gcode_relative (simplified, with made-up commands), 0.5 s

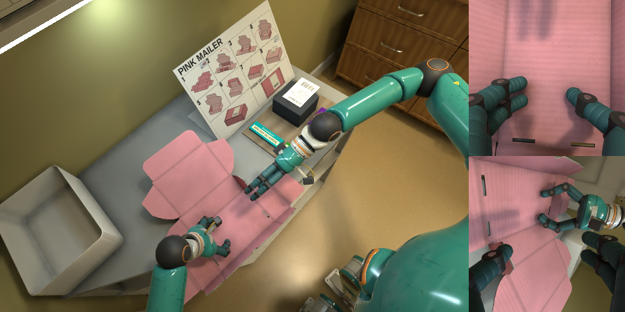R 474 46 133, 17 83 -54, -21 56 80, 79, tips 0 -48 146, 12 48 147, -12 48 147. L 482 201 22, 5 -42 -91, -100 3 -7, 44, tips 0 31 146, 12 -30 147, -12 -30 146. Base. Camera 291 210 792, 40 -25 -88, -68 -73 -10

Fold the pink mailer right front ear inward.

T1 G91 G1 X-106.6 Y-19.5 Z-19.6 A0.2 B14.1 C-0.1 S79.2
T2 G91 G1 X0.0 Y0.0 Z0.0 A0.0 B0.0 C0.0 S55.7
T2 M100 (thumb) 0.0 0.9 0.1
T2 M100 (middle) 0.0 -1.0 0.0
